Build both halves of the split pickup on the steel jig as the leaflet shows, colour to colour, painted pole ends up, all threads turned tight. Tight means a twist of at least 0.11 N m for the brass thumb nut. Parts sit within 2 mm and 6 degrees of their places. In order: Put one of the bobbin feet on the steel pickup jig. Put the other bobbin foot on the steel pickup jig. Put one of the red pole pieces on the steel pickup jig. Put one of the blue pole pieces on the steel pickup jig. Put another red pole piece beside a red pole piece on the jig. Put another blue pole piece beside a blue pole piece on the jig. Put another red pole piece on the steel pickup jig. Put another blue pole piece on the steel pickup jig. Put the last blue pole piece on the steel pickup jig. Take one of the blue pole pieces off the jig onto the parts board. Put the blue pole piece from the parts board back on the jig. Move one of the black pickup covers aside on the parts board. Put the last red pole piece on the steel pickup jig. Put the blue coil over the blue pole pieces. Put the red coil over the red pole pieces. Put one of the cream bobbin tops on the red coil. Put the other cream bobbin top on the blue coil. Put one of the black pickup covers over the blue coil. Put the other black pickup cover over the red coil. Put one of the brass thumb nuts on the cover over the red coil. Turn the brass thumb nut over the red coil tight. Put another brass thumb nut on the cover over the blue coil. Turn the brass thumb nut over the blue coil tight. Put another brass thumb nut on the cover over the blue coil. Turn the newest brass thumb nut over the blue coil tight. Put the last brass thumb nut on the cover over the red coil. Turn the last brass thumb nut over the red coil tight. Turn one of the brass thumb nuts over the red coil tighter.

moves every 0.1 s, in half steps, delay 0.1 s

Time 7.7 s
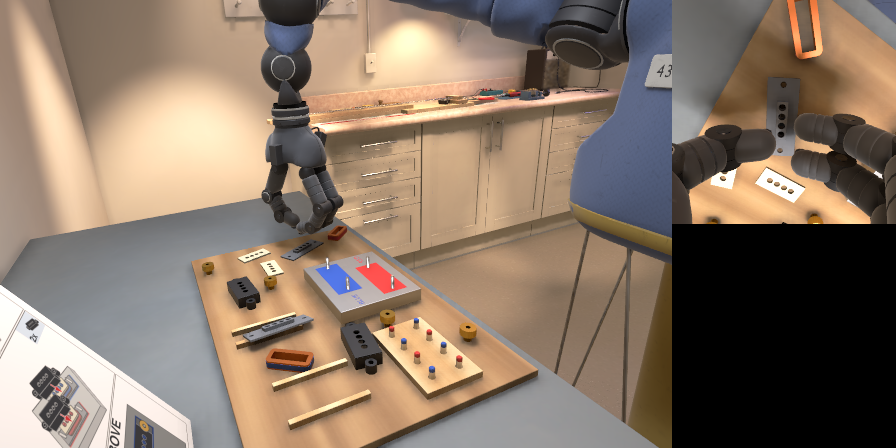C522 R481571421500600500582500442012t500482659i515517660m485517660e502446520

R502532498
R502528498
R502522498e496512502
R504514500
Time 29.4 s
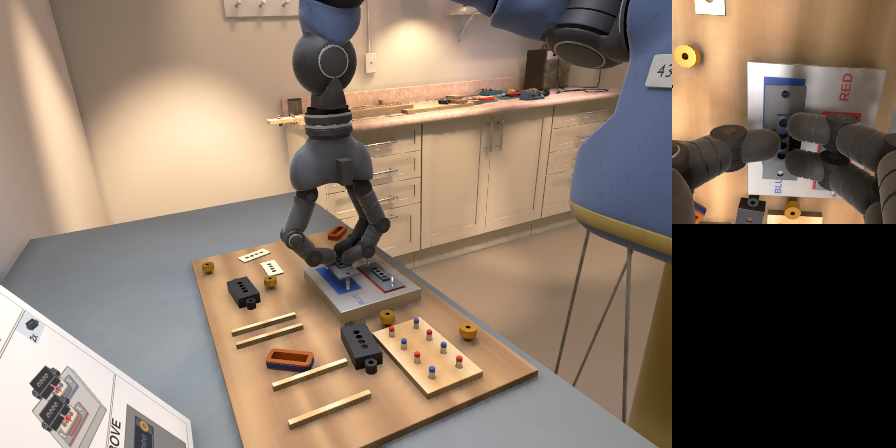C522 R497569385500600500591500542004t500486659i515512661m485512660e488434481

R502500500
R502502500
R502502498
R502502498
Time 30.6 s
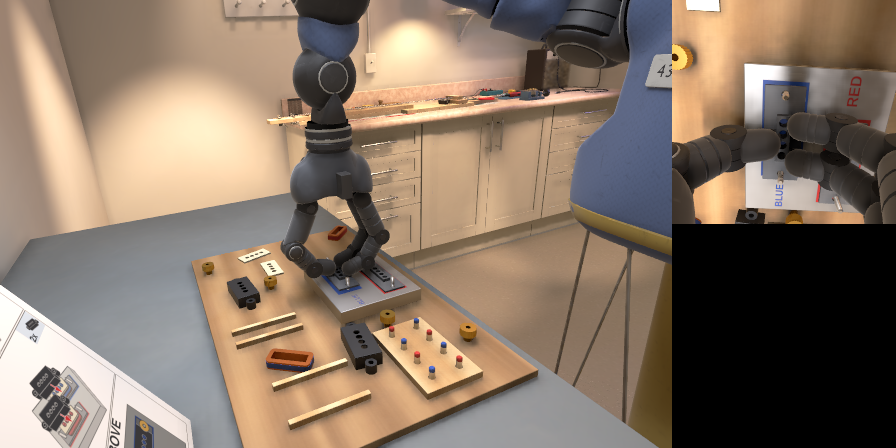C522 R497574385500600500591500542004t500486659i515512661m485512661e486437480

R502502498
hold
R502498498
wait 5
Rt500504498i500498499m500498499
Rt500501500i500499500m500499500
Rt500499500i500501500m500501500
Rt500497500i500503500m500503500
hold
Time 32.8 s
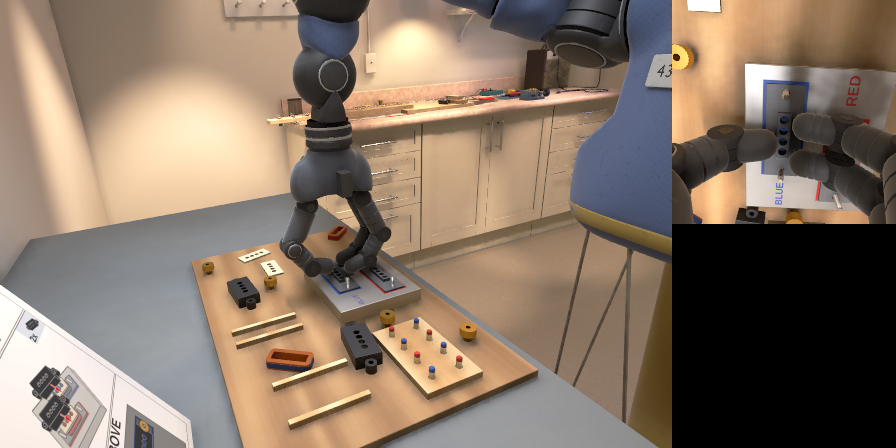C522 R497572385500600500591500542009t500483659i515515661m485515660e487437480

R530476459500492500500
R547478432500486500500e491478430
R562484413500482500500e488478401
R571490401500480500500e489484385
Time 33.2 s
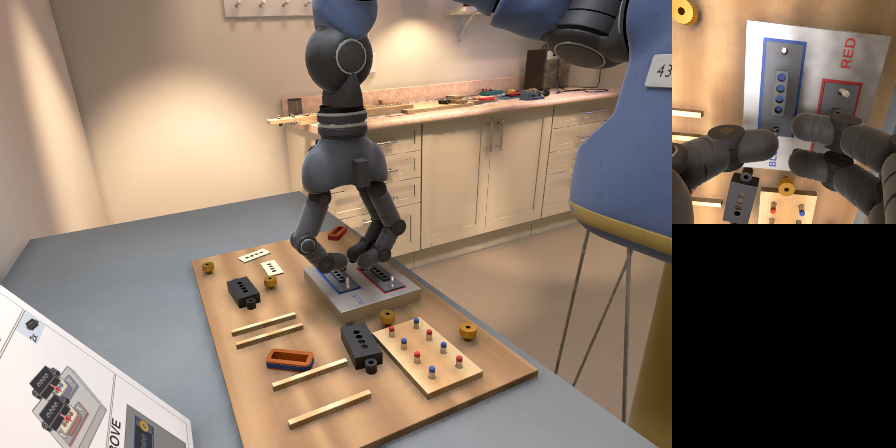C522 R503568376500600500588500548008t500484658i515515661m485515660e486433471

R575498397500478500500e492492377
R575502397500478500500e496496374
R571506401498478500500e499502382
R562512415498482500500
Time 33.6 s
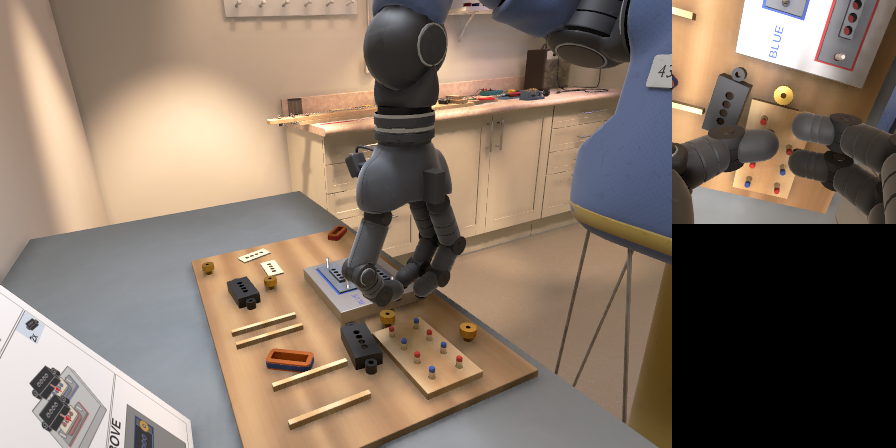C522 R519567354499600501579500561008t500484658i515515661m485515660e485429441

R549518432498486498500
R534522453498490498500
R519520473498494500500
R509514488
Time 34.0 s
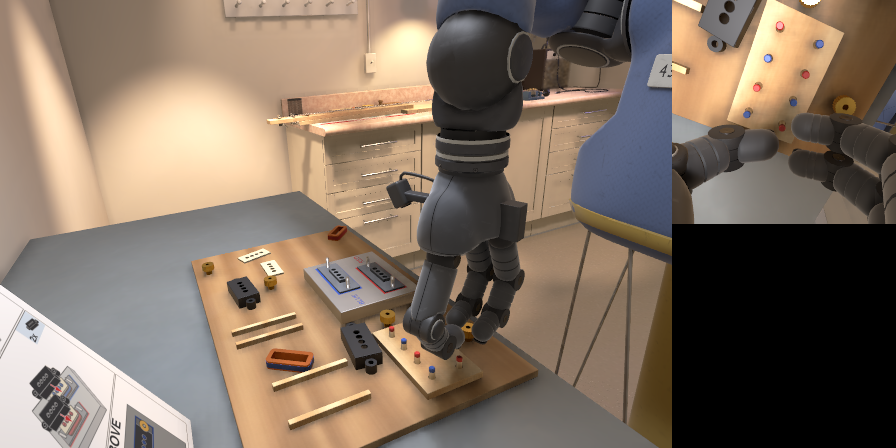C522 R530571339500600501572500570008t500484658i515515661m485515660e485431421

R504506498
hold
R502500500
hold
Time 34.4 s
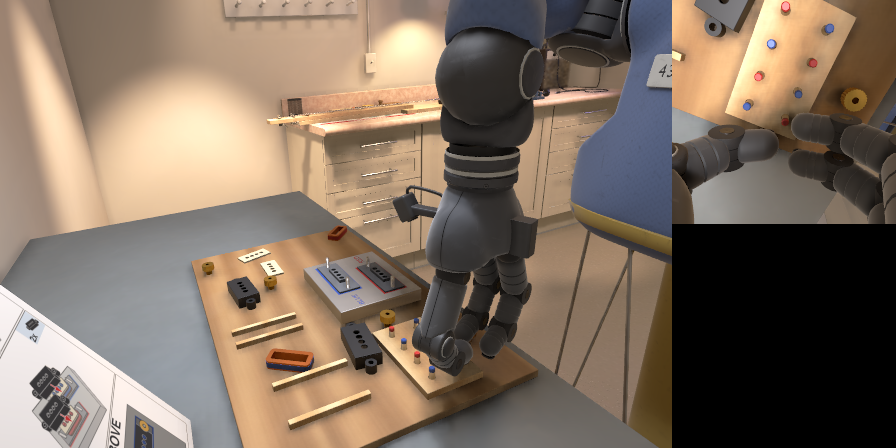C522 R531573337500600500571500571008t500484658i515515661m485515660e485433419

R502498498
R502500500
R502506502
R502510502
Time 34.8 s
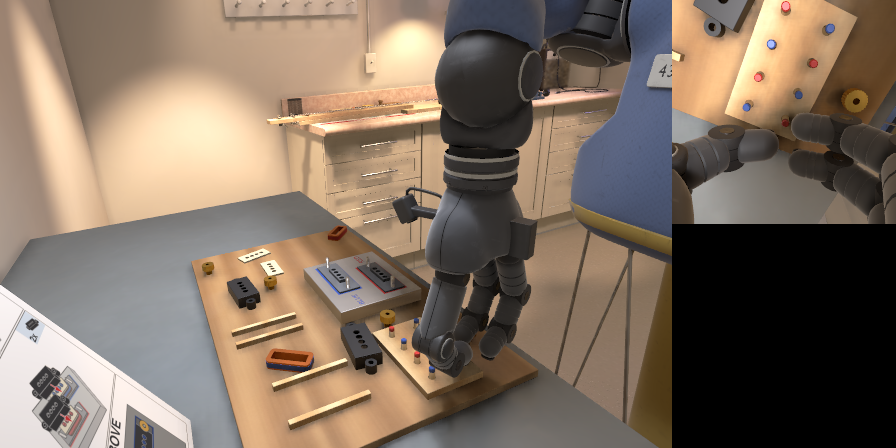C522 R530574338500600500571500571008t500484658i515515661m485515660e485434419

R502510500
R504510498e498506496
R504512498
R502512500
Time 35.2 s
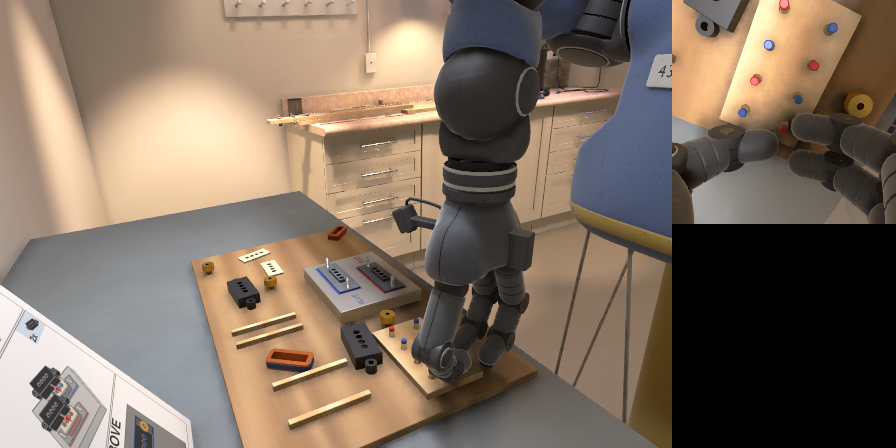C522 R531577338500600500571500571008t500484658i515515661m485515660e484435418

R502508500
R502504500
hold
hold
hold
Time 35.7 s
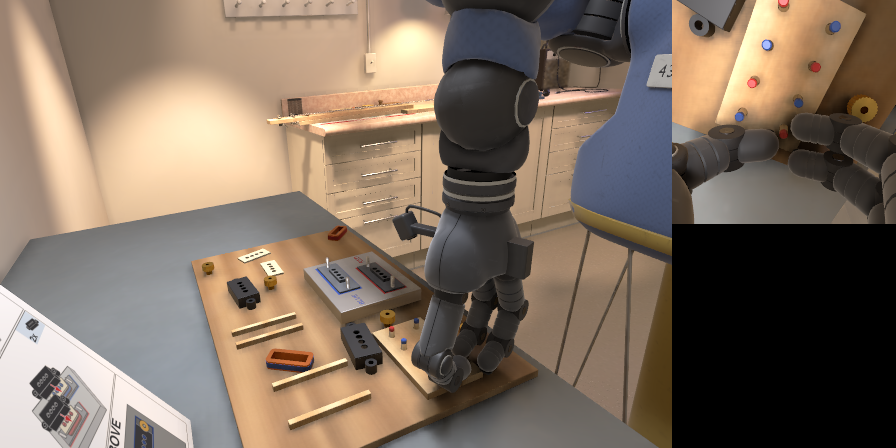C522 R530579338500600500571500571007t500484658i515514660m485514660e484436418

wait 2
Rt500504500i500496500m500496500
Ri500495500m500495500
Rt500504500i500495500m500495500
Rt500504500i500495500m500495500
R502498498t500499500i500499500m500500499
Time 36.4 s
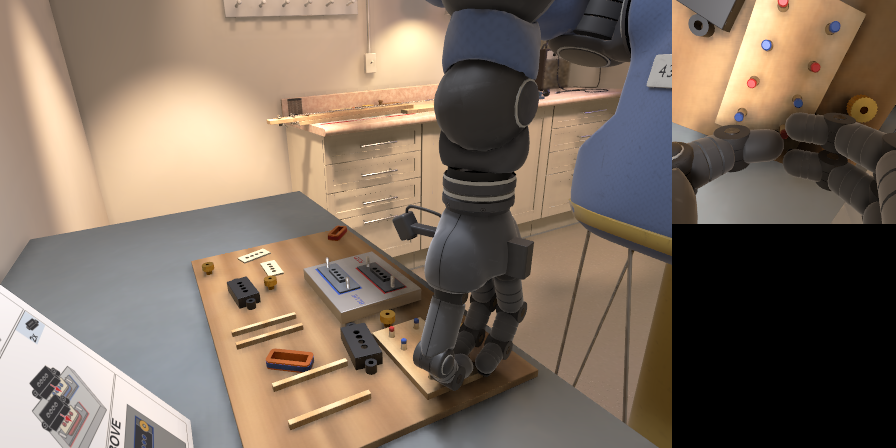C522 R530579338500600500571500571000t500488659i515510660m485510660e484436418

Rt500500499i500499499m500500499
hold
Rt500503499i500498499m500499500
hold
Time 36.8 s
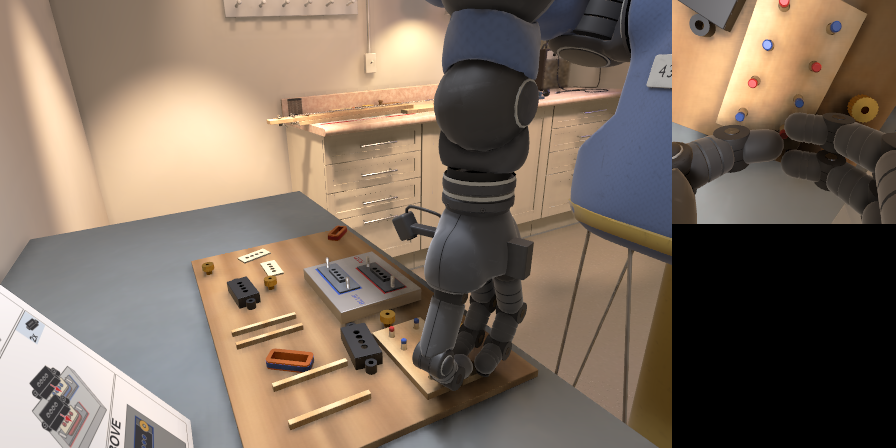C522 R530579338500600500571500571000t500488658i515510660m485509659e484436418

Rt500502499
Rm500499500
hold
R502492500
R502484500
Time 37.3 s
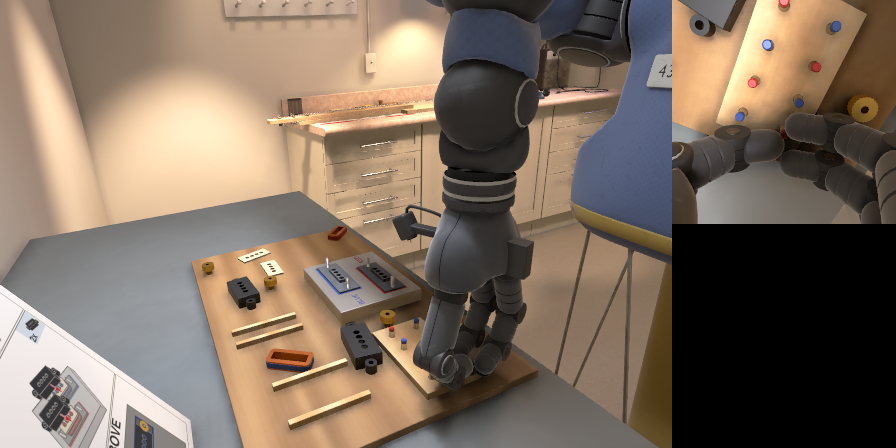C522 R530579338500600500571500571000t500488659i515510660m485508659e484436418

R504476498
R502470500
R498466510
R493464524
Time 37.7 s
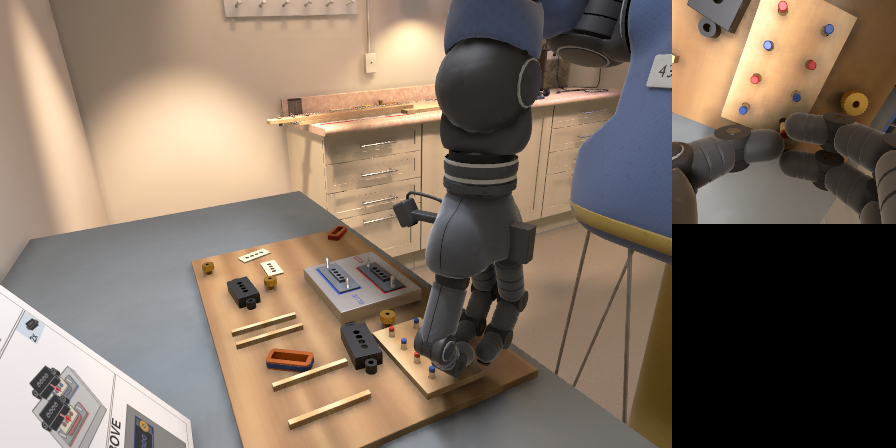C522 R530574338500600500571500571000t500488658i515510660m485508659e485434420

R484468549e501478568
R477474573e500480590
R470480589e499490610
R466486597e501500618
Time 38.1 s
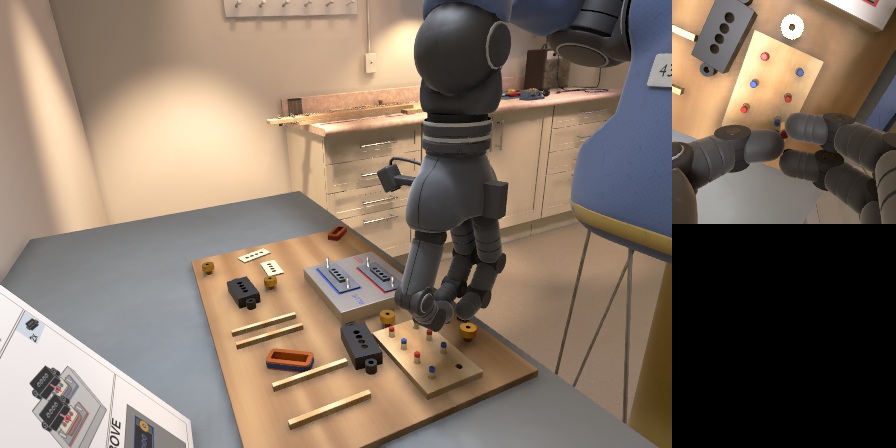C522 R527568349500600499571501571000t500488658i515510660m485508659e485428434

R464492596e503506620
R468498591e505512612
R474506579e506516594
R477508565e507516576
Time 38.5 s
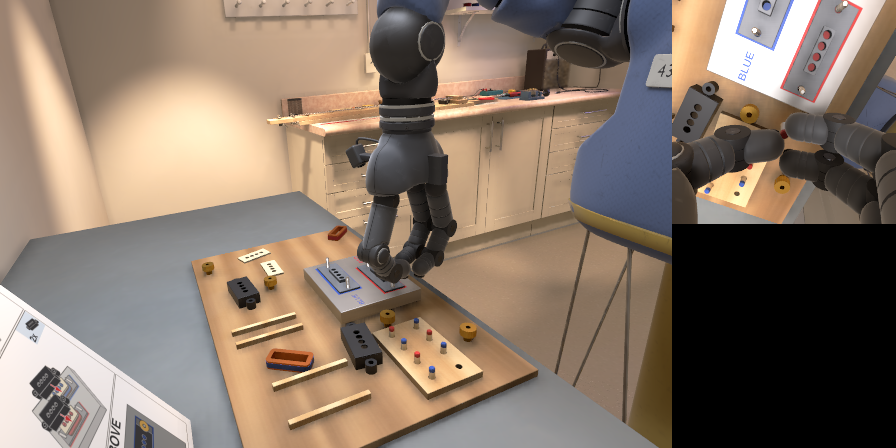C522 R519566370500600499571501571000t500488658i515510660m485508659e486429460

R484512545
R491514526
R497512512
R502508502
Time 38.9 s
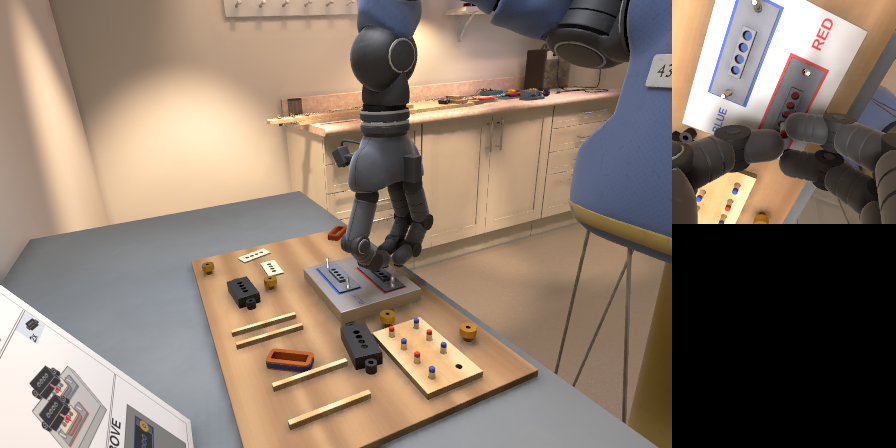C522 R514570381500600500571500571000t500488658i515510660m485508659e487433473

hold
hold
hold
R502498500
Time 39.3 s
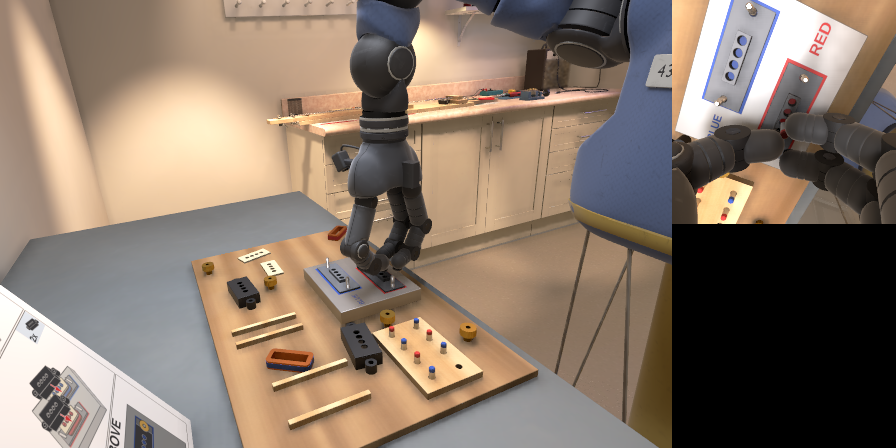C522 R514571381500600500571500571000t500488658i515510660m485508659e486433472

hold
R502500498
R502500498
R502502498
R502502498
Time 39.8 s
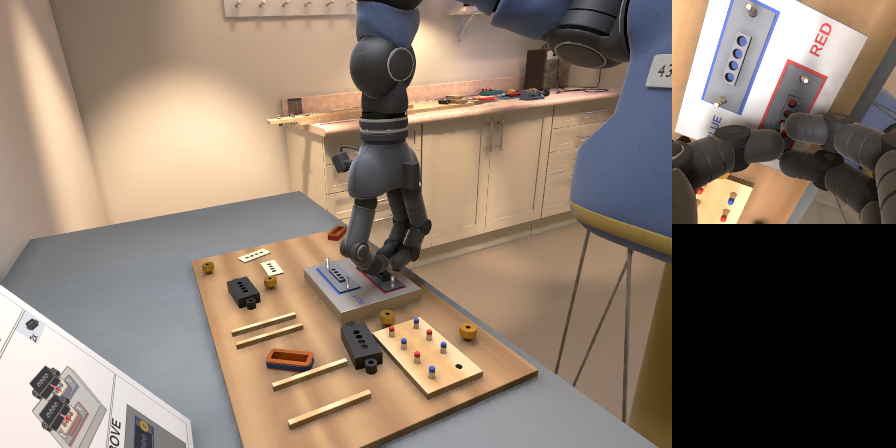C522 R514571381500600500571500571000t500488658i515510660m485508659e486434472

R502502500
R502502500
hold
hold
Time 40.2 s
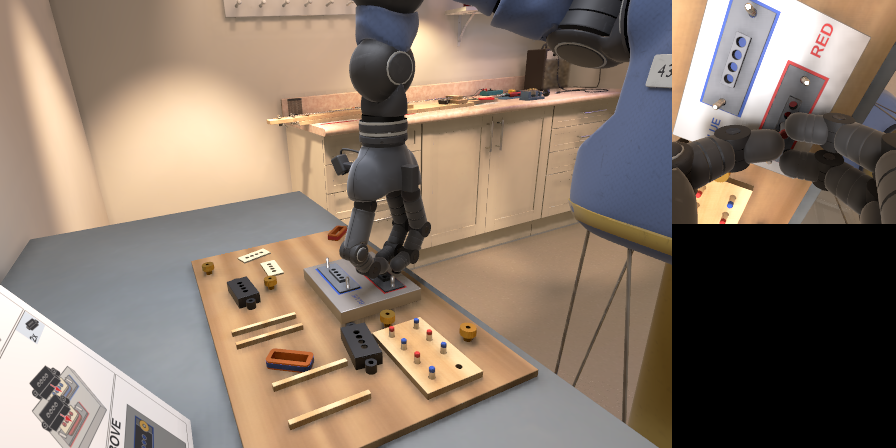C522 R514572382500600500571500571000t500488658i515510660m485508659e486434472

R504498498
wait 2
R502500498
R502502498
R502502500
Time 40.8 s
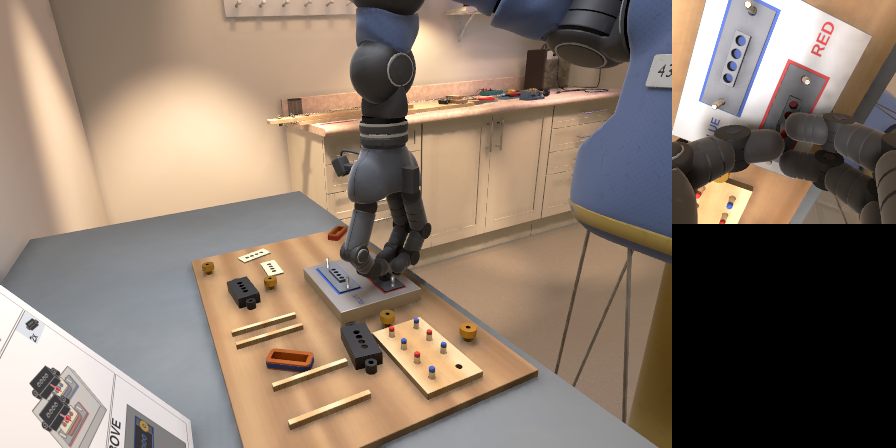C522 R514572381500600500571500571000t500488658i515510660m485508659e486434472

R502502500
Rt500501500i500499500
Rt500499500i500501500m500501500
Rt500497500i500502500m500503500
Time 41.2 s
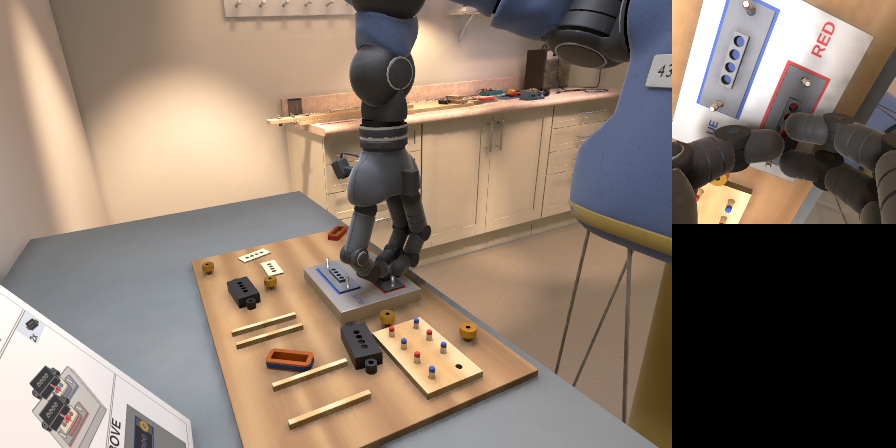C522 R514573382500600500571500571000t500488659i515510660m485508659e485435472

Rt500496500i500504500m500504500
Rt500496500i500504500m500504500
Rt500498500m500504501
hold
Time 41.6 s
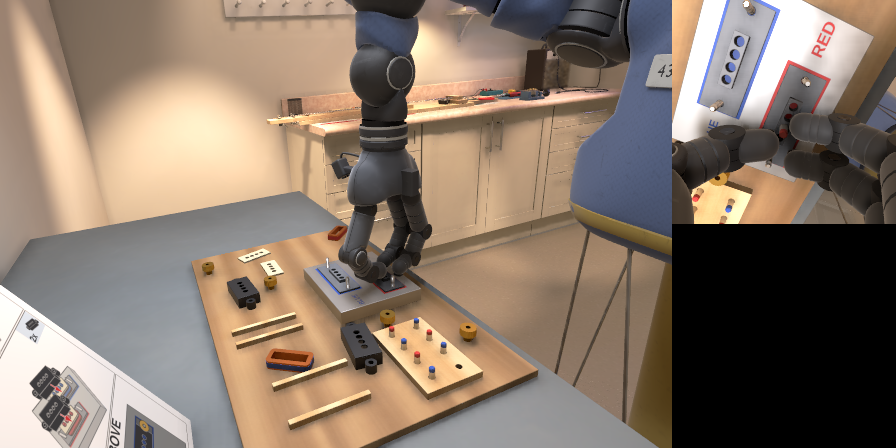C522 R514573382500600500571500571006t500484659i515514660m485512659e485435472

hold
R504492498m500501500
R504486498m500501500
R502480498
R502476496
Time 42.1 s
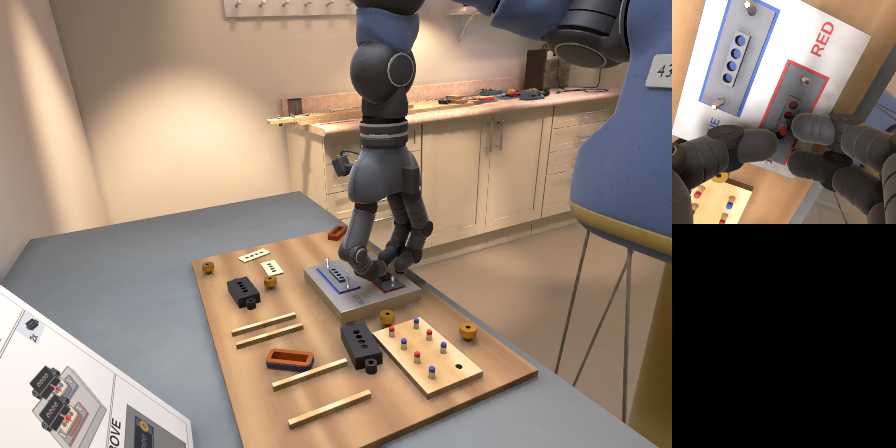C522 R514572381500600500571500571008t500484659i515515660m485514660e486434472

R505474484500504500500e508482494
R507474468500508500500
R513476443500512500500
R516482419500516500500
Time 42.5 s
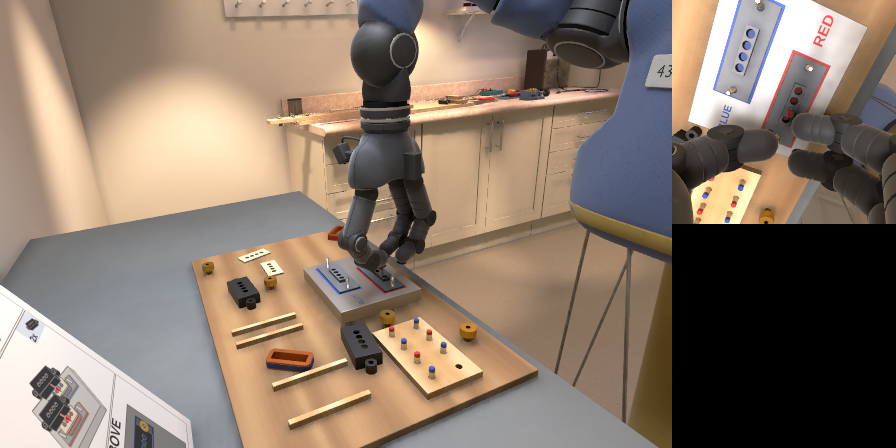C522 R515567378500600500573500569008t500484659i515515660m485514660e487430469

R521490399500520500500e491490395
R521496387500522500500e493494384
R521502387500524500500e493506388
R521510395500522500500e493518396
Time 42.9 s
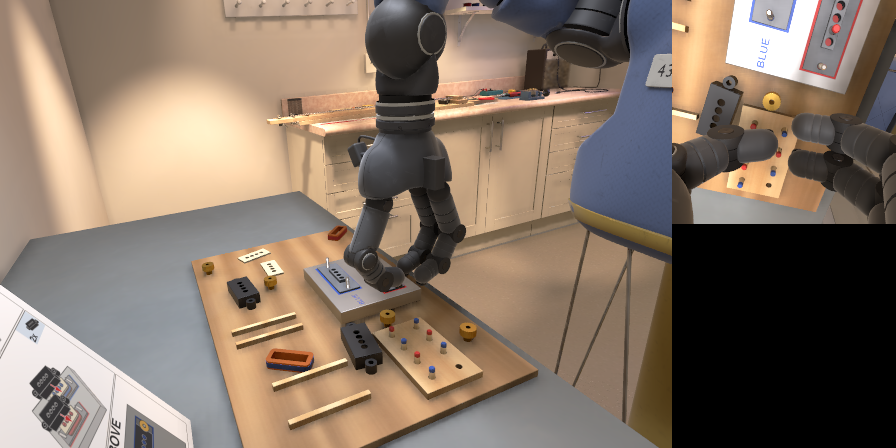C522 R518565357500600500582500557008t500484659i515515660m485514660e486427446

R518518411498518500500e494524412
R513524429498516500500e493526432
R510526454498510502500
R507526474498504502500
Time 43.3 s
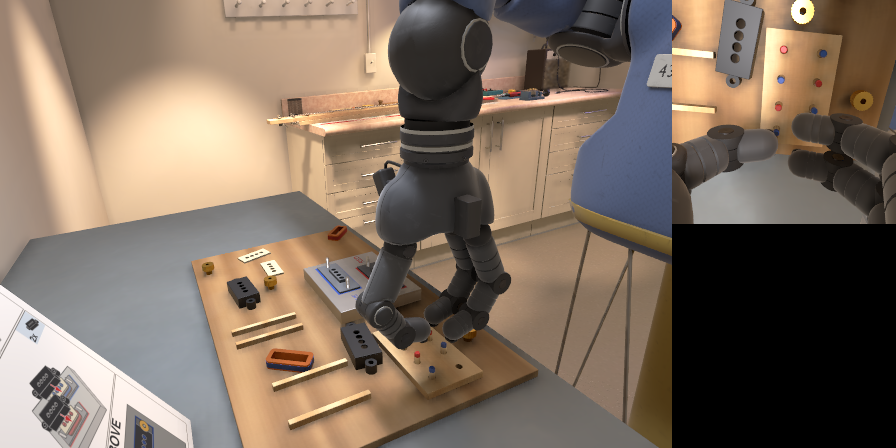C522 R522569337501600501590499544008t500484659i515515660m485514660e485431424

R504520490498502500500
R502510498
hold
hold
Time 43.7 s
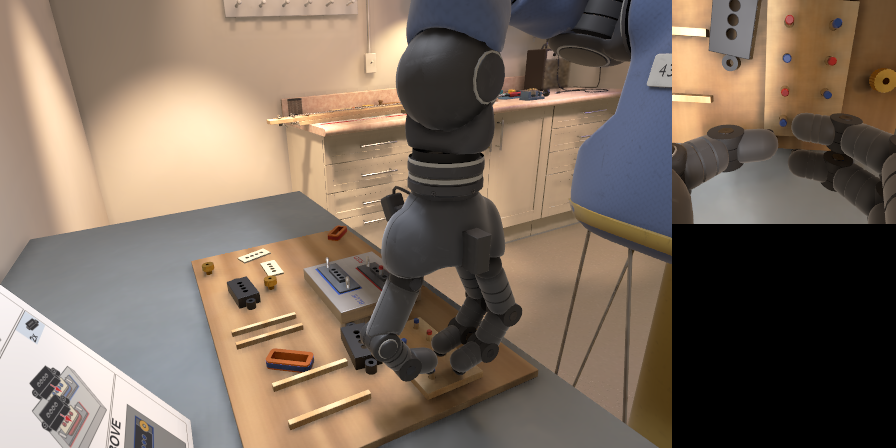C522 R522574334500600500591500542008t500484659i515515660m485514660e484435420

R502498498
hold
hold
R502506500
R502512500
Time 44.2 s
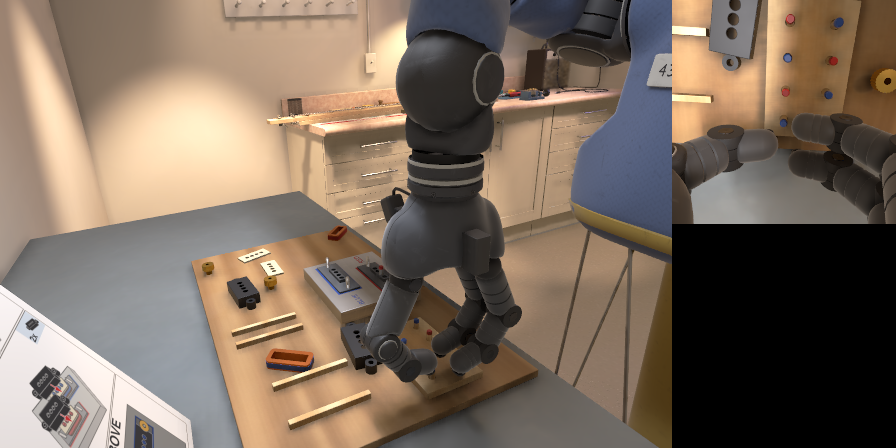C522 R522574334500600500591500542008t500484659i515515660m485514660e484435420

R502512498
R502508498
R502508498
R502510500
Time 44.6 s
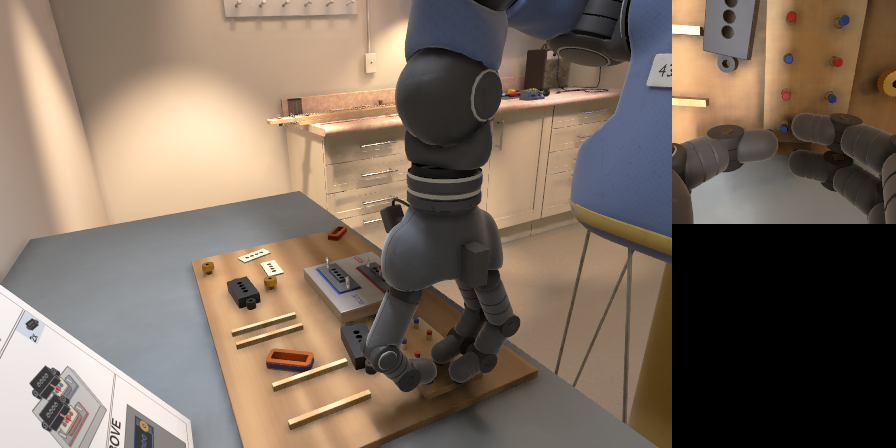C522 R522577334500600500591500542008t500484659i515515660m485514660e483437419

R502510500
R502506498
hold
hold
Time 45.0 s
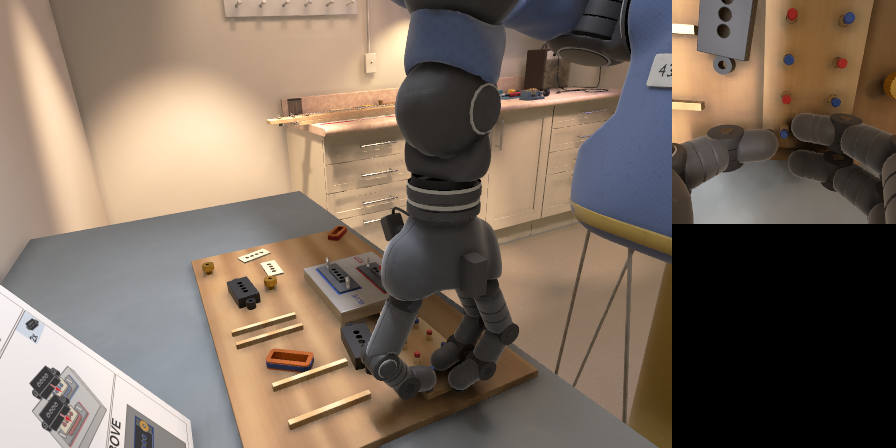C522 R522579334500600500591500542008t500484659i515515660m485514660e482439419

Rt500505500i500495500m500495500
hold
Rt500505500i500495500m500495500
Rt500504500i500495500m500495500
Rt500499500i500499500m500500499
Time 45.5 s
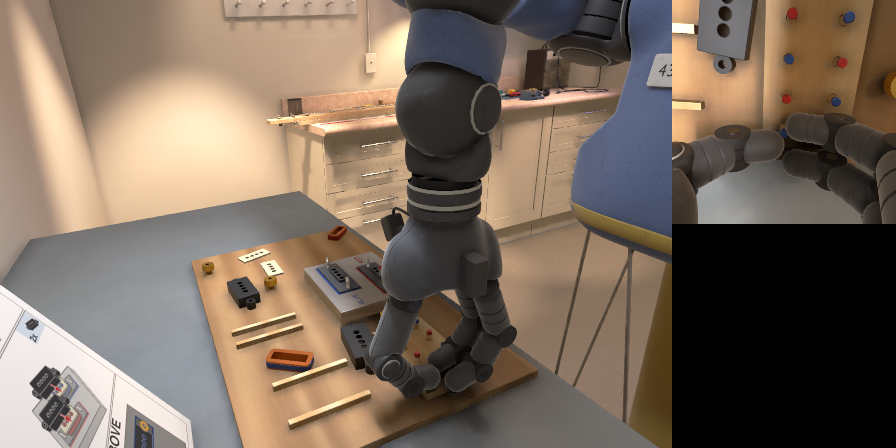C522 R522579334500600500591500542000t500489659i515510660m485509660e482439419

Rt500500499i500499499m500500499
hold
Rt500502499i500498499m500498500
hold
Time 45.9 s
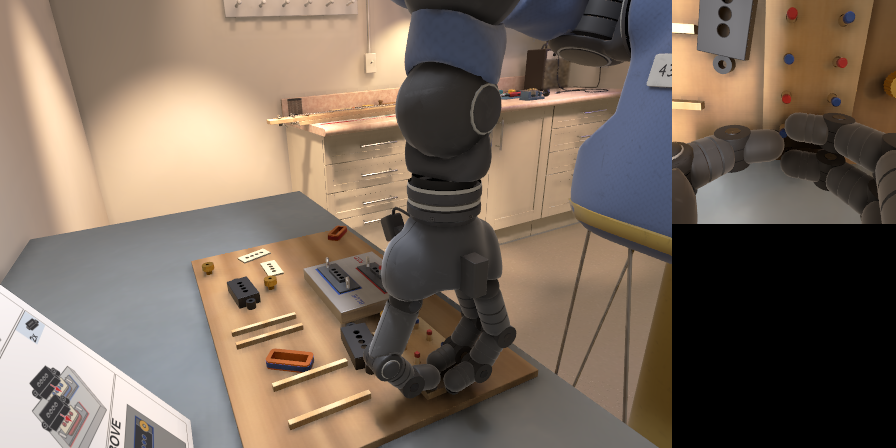C522 R522579334500600500591500542000t500488658i515510660m485508659e482439419

hold
R502492500
R502484500
R502476498
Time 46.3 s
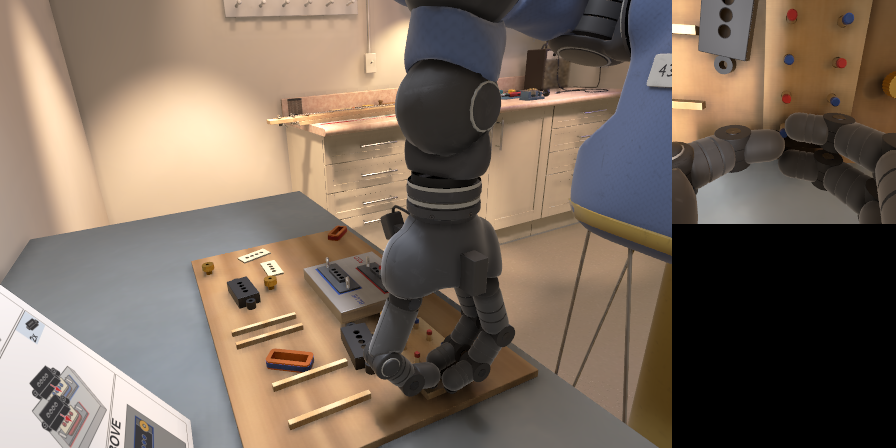C522 R522578334500600500591500542000t500489658i515510660m485507659e482438419

R502470500e507480512
R497464512e507474526
R489462530500498500500e504476546
R476464555500494500500e501478576
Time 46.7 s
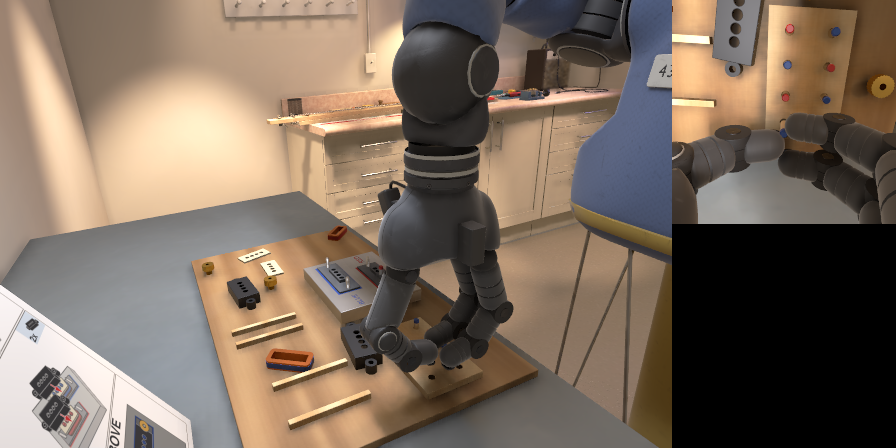C522 R521571336500600500591500542000t500489658i515510660m485507659e484434422

R464470578500492500500e499484602
R456476598500492500500e501490620
R451486606502492500500e502498624
R451494604502492500500e507506622
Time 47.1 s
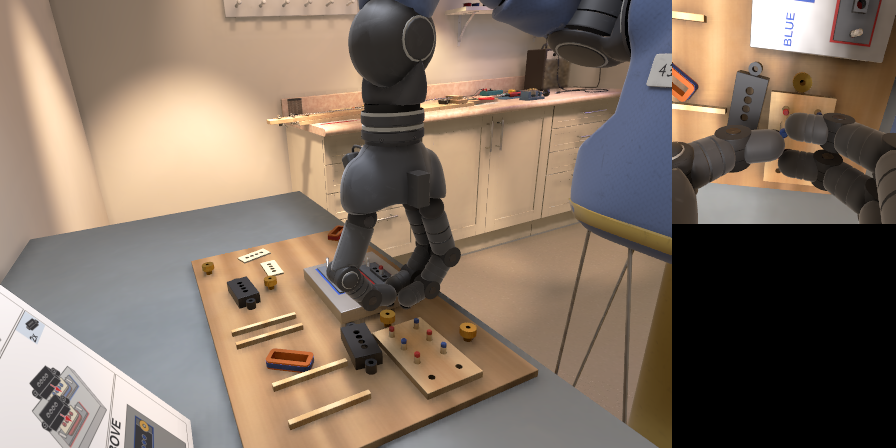C522 R512566354500600499588500547000t500489658i515510660m485507659e485429444

R453500600502492500500e509512617
R460506590502492500500e509516603
R467510573502494500500e508518580
R476516549502496502500
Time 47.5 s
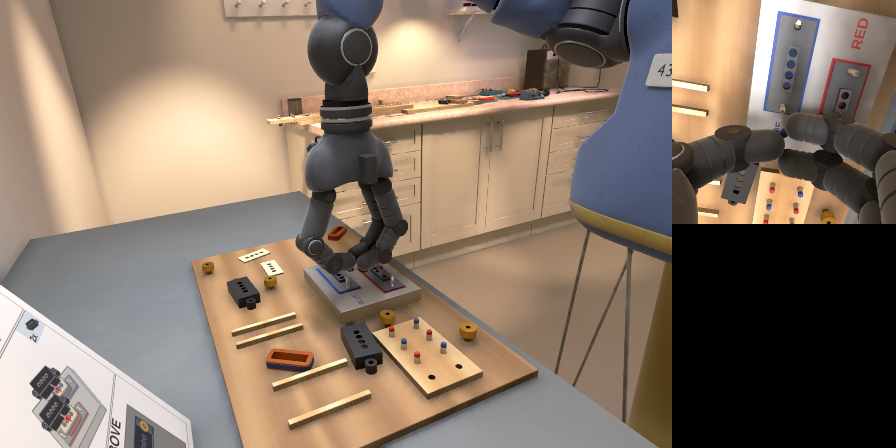C522 R501567377501600499585500553000t500489658i515510660m485507659e487432473

R487518529502496502500
R495514512
R500508502
hold
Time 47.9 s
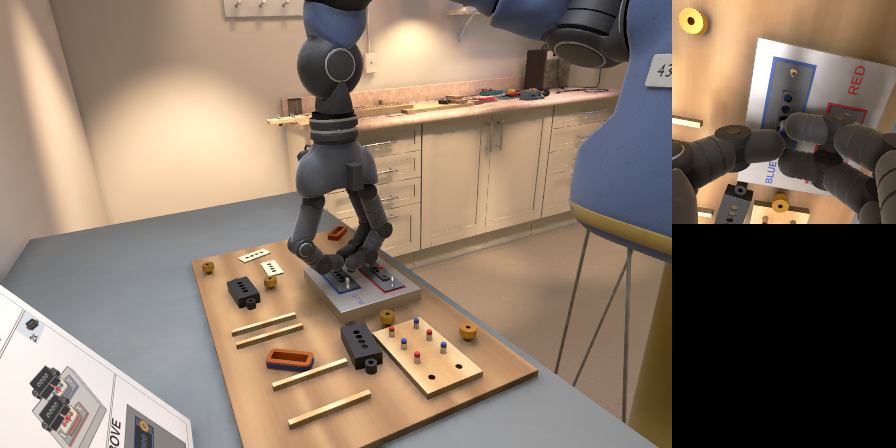C522 R499570382500600500584500555000t500489658i515510660m485507659e487434477

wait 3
R502498500
hold
R502500500
hold
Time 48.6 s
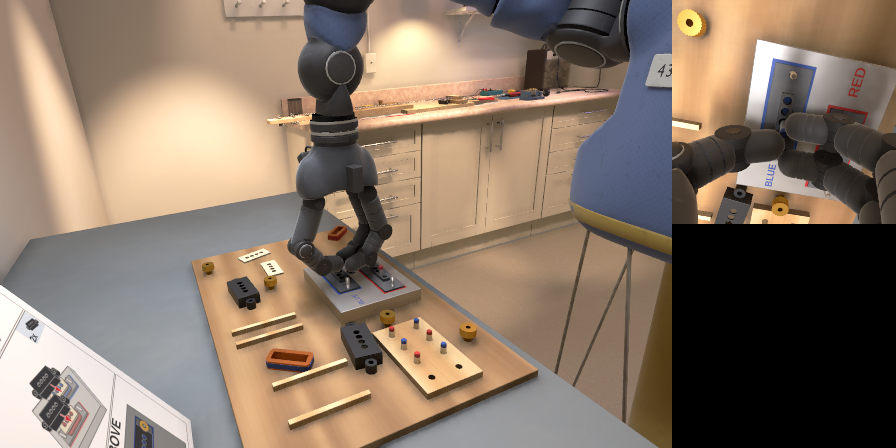C522 R499571382500600500584500554000t500489658i515510660m485507659e487435477

R502502498
R502502498
R502502498
hold
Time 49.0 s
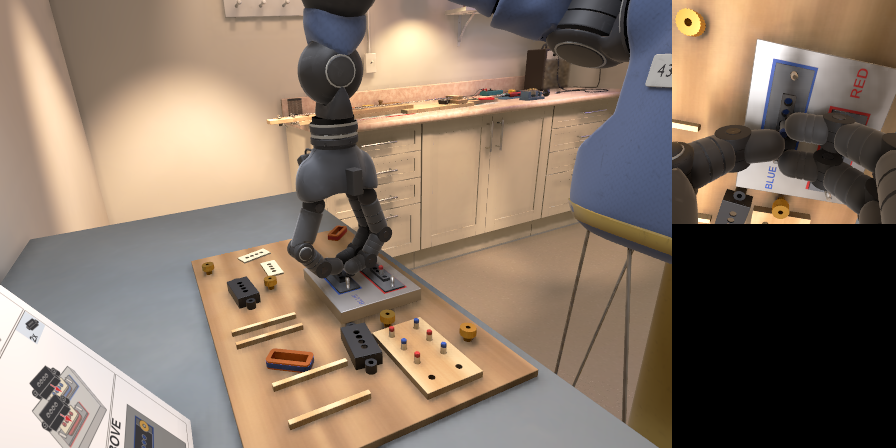C522 R499572382500600500584500554000t500489658i515510660m485507659e486435477

hold
R504498500
hold
hold
R502500498
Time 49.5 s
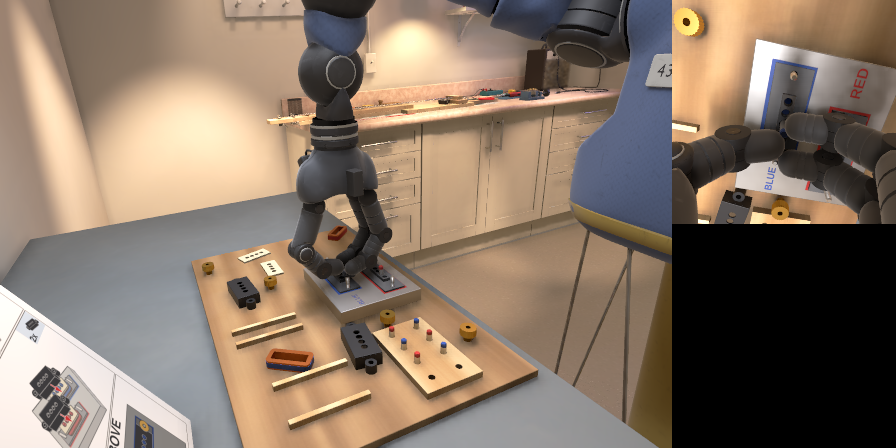C522 R499572382500600500584500554000t500489658i515510660m485507659e486436477

R502502498
R502502498
R502502500
Rt500501500i500499500
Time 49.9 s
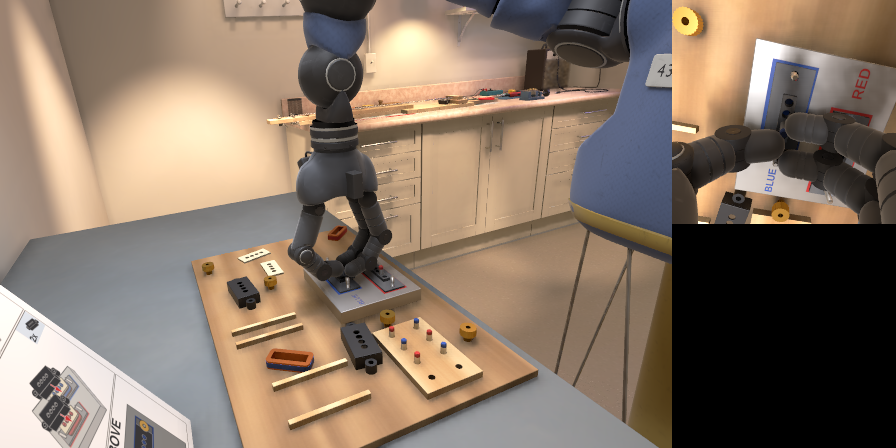C522 R499573382500600500584500554000t500489658i515510660m485507659e486436476

Rt500499500i500501500m500501500
Rt500497500i500502500m500503500
Rt500496500i500504500m500504500
Rt500496500i500504500m500504500
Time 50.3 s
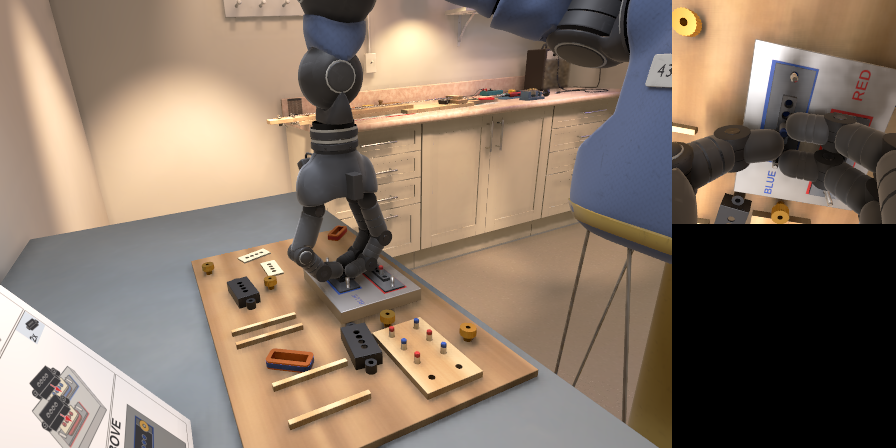C522 R499573382500600500584500554000t500488659i515511660m485508659e486436477

Rt500498500m500505500
Ri500501500
Rm500503501
R504492498
